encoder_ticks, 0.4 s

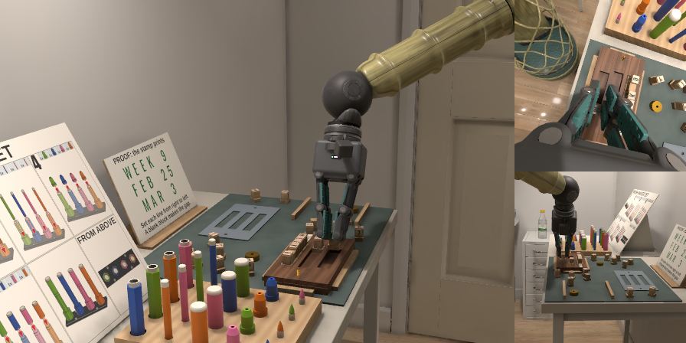R joints 108 25 63 110 -56 -53 -62, 590 94 849, -27 33 -91, 77 63 0, 14. Torso joints 559. Camera -220 688 1236, 84 -47 -27, -49 -87 -3
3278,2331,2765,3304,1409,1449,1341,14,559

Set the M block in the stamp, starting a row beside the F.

3272,2329,2758,3303,1403,1458,1339,12,559
